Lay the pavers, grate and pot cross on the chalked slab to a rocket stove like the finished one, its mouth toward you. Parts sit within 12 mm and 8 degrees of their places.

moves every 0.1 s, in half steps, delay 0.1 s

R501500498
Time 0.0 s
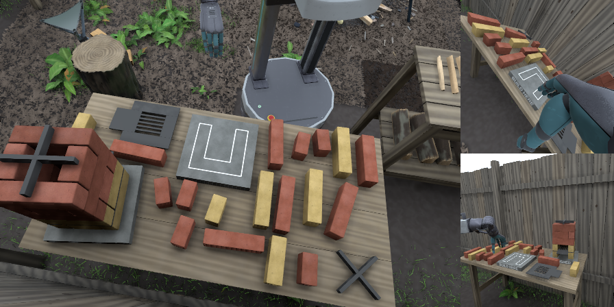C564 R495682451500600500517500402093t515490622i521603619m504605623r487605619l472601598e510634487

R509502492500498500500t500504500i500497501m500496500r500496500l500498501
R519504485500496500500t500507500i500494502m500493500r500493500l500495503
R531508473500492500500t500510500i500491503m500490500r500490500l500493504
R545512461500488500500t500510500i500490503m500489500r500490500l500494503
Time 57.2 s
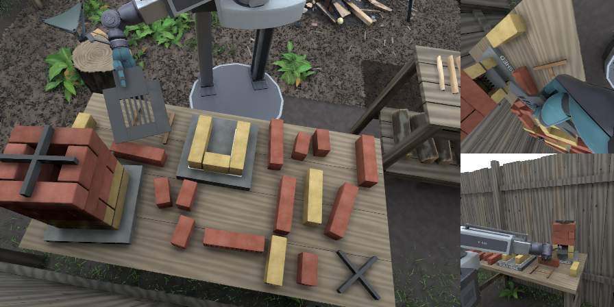C564 R413696411528490404496599488005t516550617i518571623m503570624r487568621l473560608e427668472

R499502489490534493500
R499502489490534493500
R498502491491532495500
R498500491490526497500
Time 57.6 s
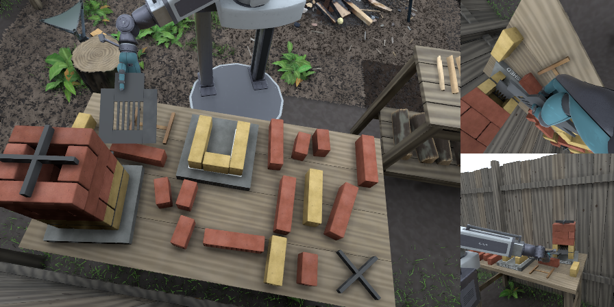C564 R411698409502486401495599486005t517550618i520570624m504570625r488568621l473560608e438671472

R500500492490520497500
R502496494490514497500
hold
R503494497492502498500
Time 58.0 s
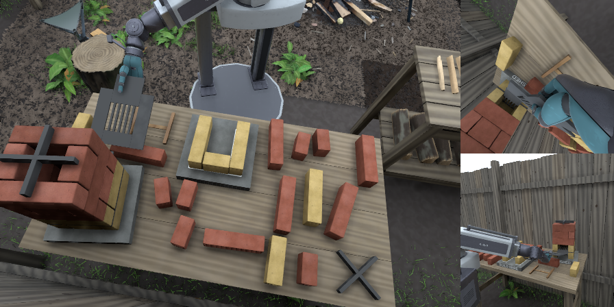C564 R410700408485485402493599486005t517550618i520570624m504570625r488567621l473560608e445672471

hold
hold
hold
B502504500
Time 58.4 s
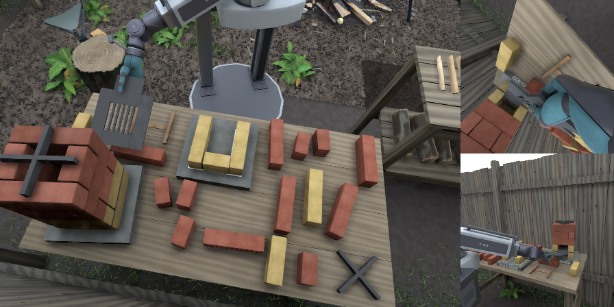C564 R410700408484485402493599486005t517550618i520570624m504570625r488567621l473560608e445672470

B504513500
B507523500
B511533501
B514541501
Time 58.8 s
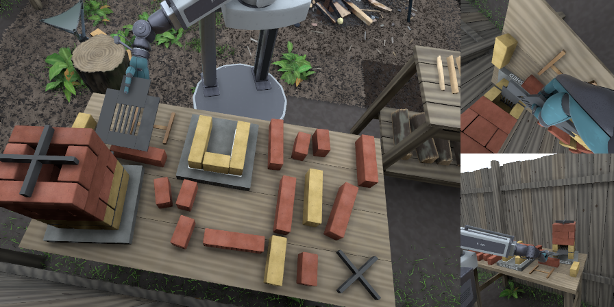C564 R417700407484485402493599486005t517550618i520570624m504570625r488567621l473560608e451672470

B516548500
R502492499490500499500 B518553500
R502492499488500499500 B519558501
R501494496488500499500 B520561501
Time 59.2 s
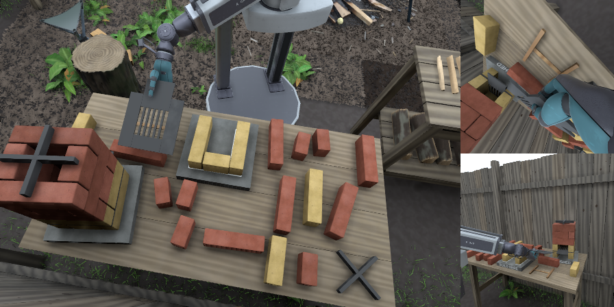C564 R441699403484484403493599485005t517550618i520570624m504570625r488567621l473560608e473672466

B521563501
R502492499490500499500 B521563501
R503492497 B520561501
B519557500
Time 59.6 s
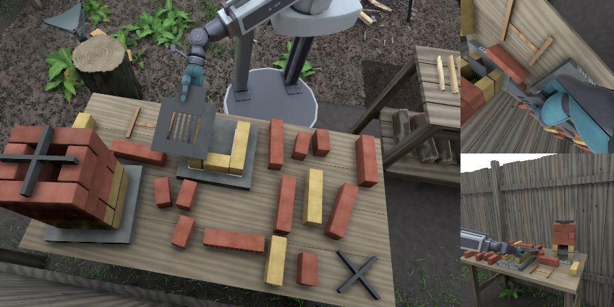C564 R470699399485482403493598483005t517550618i520570624m504570625r488567621l473560608e502673463

B518552500
R501494498 B516546500
B512538501
B509529501
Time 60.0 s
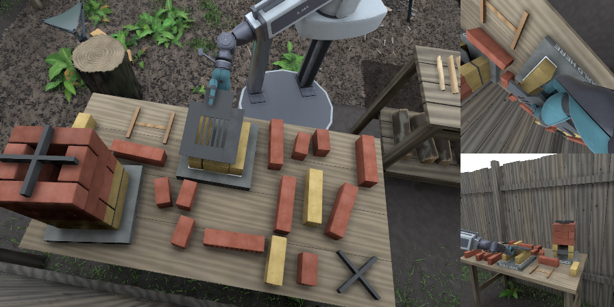C564 R494699395485482403493598483005t517550618i520570624m504570625r488567621l473560608e526673459

B507520500
B504510500
hold
hold
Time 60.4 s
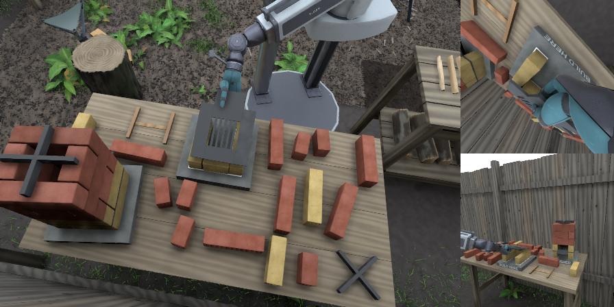C564 R502699394485482403494598483005t517550618i520570624m504570625r488567621l473560608e536673458

R501492498490500499500
R503492497
hold
hold
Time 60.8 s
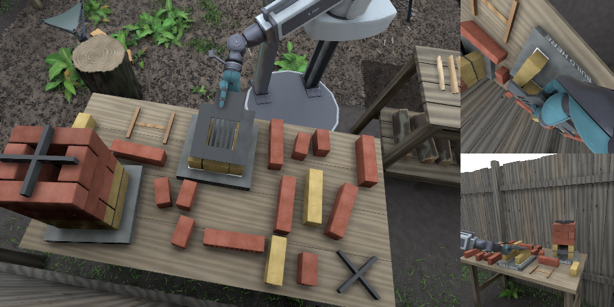C564 R501699394485482403494598482005t517550618i520570624m504570625r488567621l473560608e536673458

R501494498
R497500497492498500500
R491506495493498502500
R489508495495498503500
R491508495493498502500
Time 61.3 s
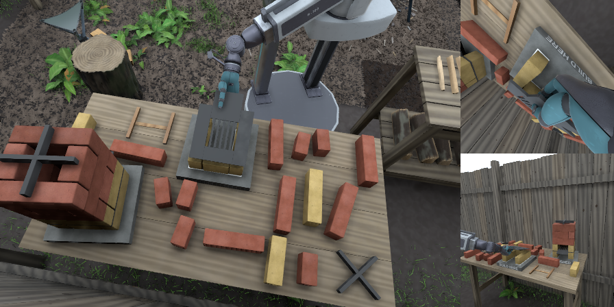C564 R500701394486482403493598483005t517550618i520570624m504570625r488567621l473560608e534675457

R495504496492498500500
R497498497492498500500
R501496496
R503494497
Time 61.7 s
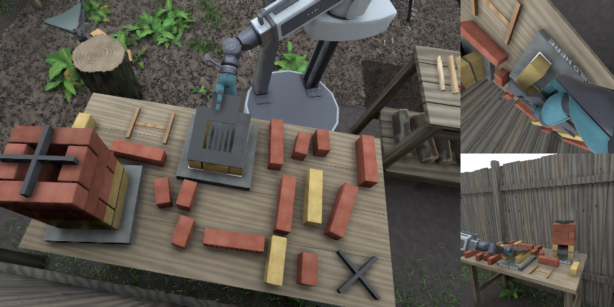C564 R498704393488482402492598483005t517550618i520570624m504570625r488567621l473560608e532677457

hold
hold
R502498499502500501500t501510494i500486497m500491497r500496499l500499500
R502502499t500499500i500499500m499500500r500501500l500501500
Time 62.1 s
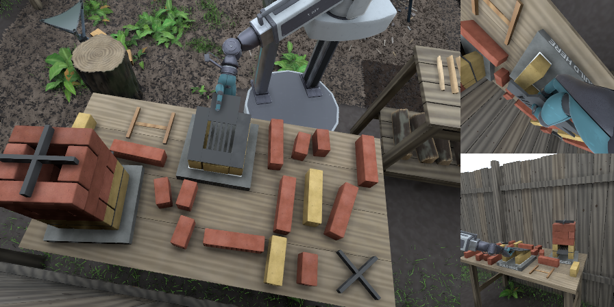C564 R498704393488483402491598484005t517550618i520570624m504570625r488567621l473560608e532677457

R502508499496500499500i500501500m500501500
R501518502t500499500m500501500r500501500l500501500
R503530505t500499500i500499500r500500499l500501500
R503538505t500498500i500499500m500499499l499501500
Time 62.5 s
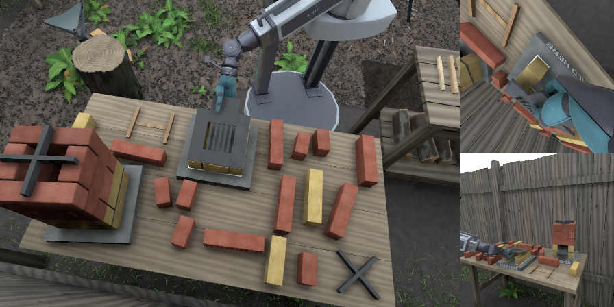C564 R498708394488484402491598485010t517549618i520574624m504574625r488571621l473563608e531679457

R503540503t500494501i500502499m500503499r500503499l500503500
R501536502t499483503i501503499m500504498r500505499l499507500
R502530501t498481504i501500499r500503499l499508499
R502522501t498484503i501496499m501499498r500499499l500505499
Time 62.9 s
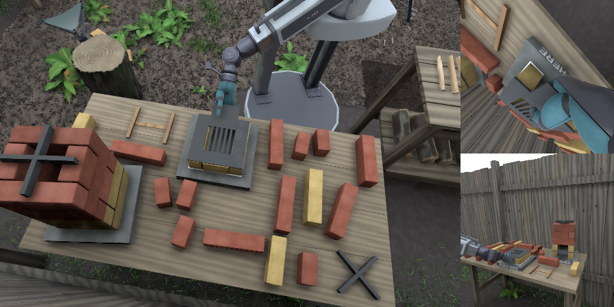C564 R498717395488483402491598484025t517539620i520578623m504578624r487576620l472572608e531687458

R502522499i500496500m500497500r500497500l501501500
R501516498t500495501i500496500m500496500r500496500l501498500
R501508498i500496500m500496500r500496500l500497500
Ri500496500m500496500r500497500
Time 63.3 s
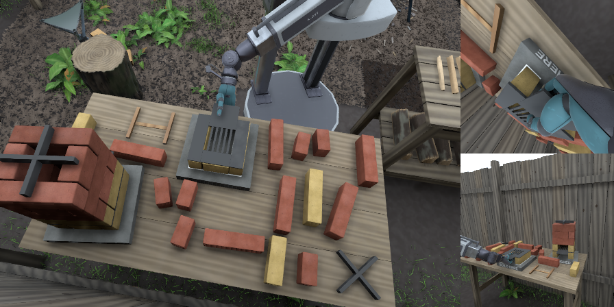C564 R498721396488483402492598484033t515526622i521573623m504575623r488573619l473573608e531691458

Rt500499500m500497500
Rm500497500
hold
hold
hold
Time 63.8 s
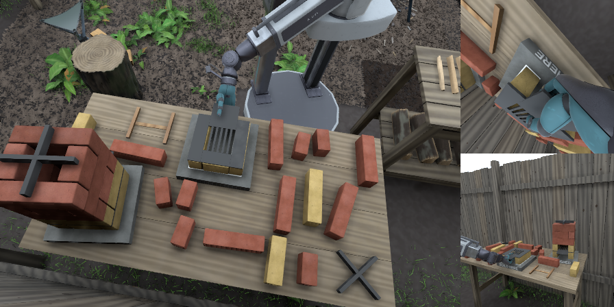C564 R498721396488483402492598484030t515525622i521570623m504570623r488571619l472572608e531691458

R500500500
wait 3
R502500513
R502500530
R491500537
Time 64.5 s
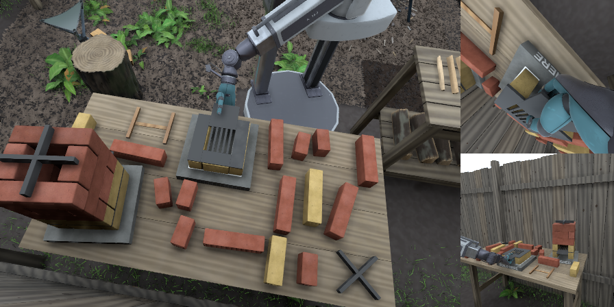C564 R498721398488483402492598484030t515525622i521570623m504570623r488571619l472572608e531691459

R477500537
R454500530
R433498524
R430498517
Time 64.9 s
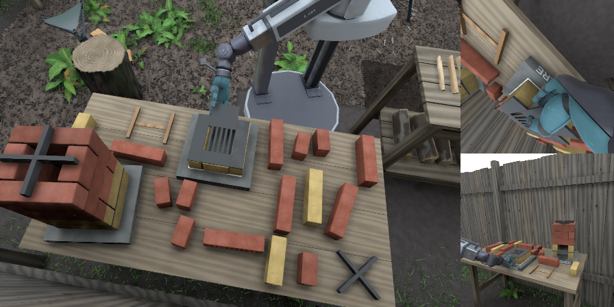C564 R491721406488483402492598484030t515525622i521570623m504570623r488571619l472572608e526691465

R440498512500500500500
R456498508
R470496504
R485496502
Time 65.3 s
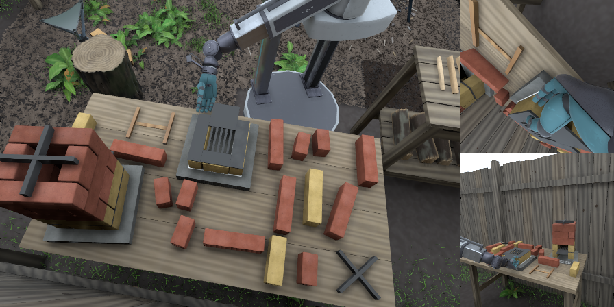C564 R478721409488483402492598484030t515525622i521570623m504570623r488571619l472572608e513692468

hold
hold
hold
R501486498t500496500i500504500m500504500r500504500l501502500
R501470498t500492500i500508500m500507500r500507500l501505500
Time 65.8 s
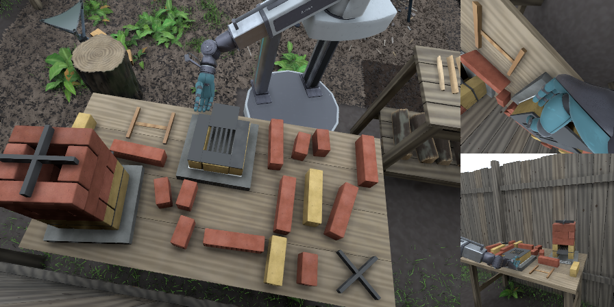C564 R477720409488483402492598484030t515525622i521570623m504570623r488571619l472573608e511692468

R502452499t500490500i500510500m500510500r500510500l500508499
R505436497502498501500t500489500i500511500m500511500r500511500l499510498
R516420488506494500500t500489500i500511500m500511500r500511500l499511497
R528414475513490499500t500490500i500509500m500509500r500509500l499510497
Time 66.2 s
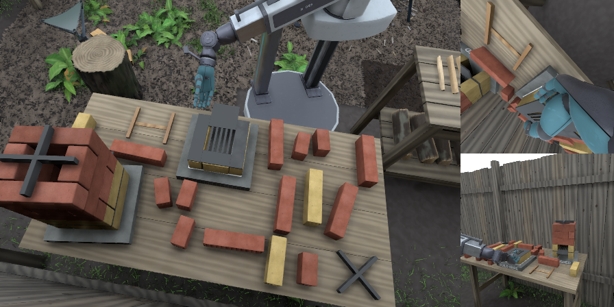C564 R478708409489485402492599486054t515514622i521582623m504582623r487583620l473582606e512683468

R542432462519484499500
R555456453525478499500l500503499
R558476452527476500500
R556490450527476501500
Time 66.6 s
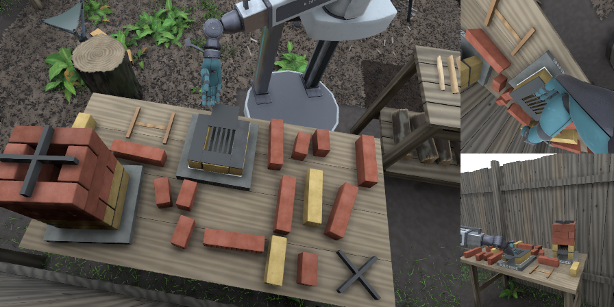C564 R488696400502502400494600501069t515506622i521589623m504589623r487590620l472590604e515665460

R556498450526476503500
R558502450526476503500
R559504448527476506500
R559506448527476508500
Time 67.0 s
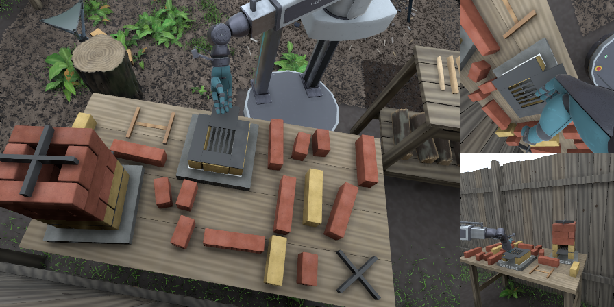C564 R501696389520522405490597521069t515505622i521589623m504589623r487590620l472590604e520656446

R559504448527476508500
R559504448527476508500
R559504446526476510500
R559504446524476511500
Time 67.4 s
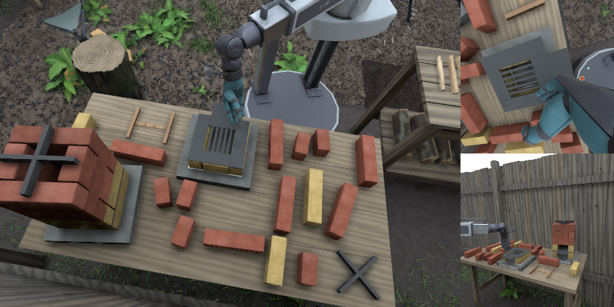C564 R515698378534543416478590538069t515505622i521589623m504589623r487590620l472590604e526651429

R559506446524476511500
R559506446525476514500
R559504446525476515500
R561506447523476515500
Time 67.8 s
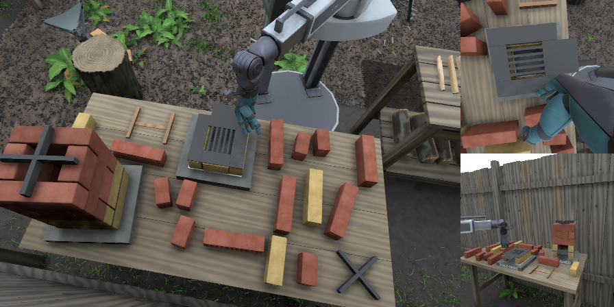C564 R528700367543562434461579548069t515505622i521589623m504589623r487590620l472590604e536647410

R561508447520478516500
R562506445520478518500
R564506445522476519500
R561506447520476518500
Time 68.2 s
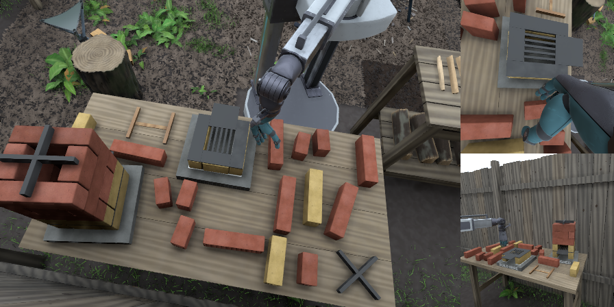C564 R542702356543577453443564552069t515505622i521589623m504589623r487590620l472590604e550646392

R561506447517476520500
R564508445517476521500
R566508446517478521500
R564508445516478523500
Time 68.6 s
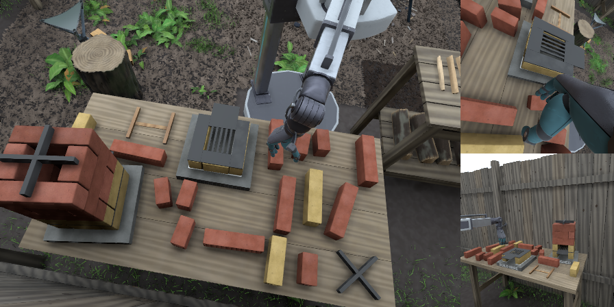C564 R556704346537589472425546547069t515505622i521589623m504589623r487590620l472590604e567646375

R563508447516476523500
R565508448514476523500
R565508448512478524500
R565510448509478526500
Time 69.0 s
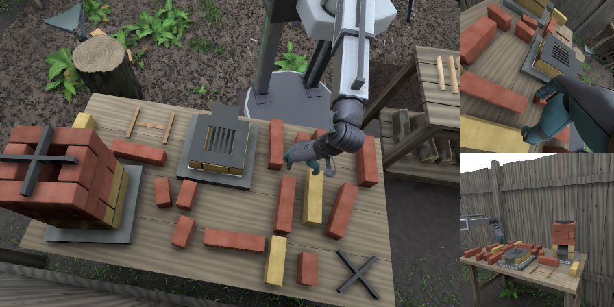C564 R569706335523597489411526537069t515505622i521589623m504589623r487590620l472590604e587649359

R565516448509476526500
R559524453510478524500
R549542460507482521500
R537556471502486515500
